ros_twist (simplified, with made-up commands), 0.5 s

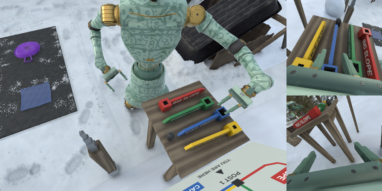R 310 -215 695, 66 68 -31, 62 -73 -28, 110. L 594 366 864, 33 -72 -61, -91 -41 0, 45. Base. Camera 994 -60 1565, -56 1 -83, 0 100 1

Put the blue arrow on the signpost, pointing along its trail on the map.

right_twist: {linear: {x: 0.000, y: 0.000, z: 0.000}, angular: {x: 0.00, y: 0.00, z: 0.00}}
right_gripper: {position: 0.110}
left_twist: {linear: {x: -0.021, y: 0.045, z: -0.118}, angular: {x: 0.00, y: 0.00, z: 0.02}}
left_gripper: {position: 0.082}
cmd_vel: {linear: {x: 0.000, y: 0.000}, angular: {z: 0.000}}
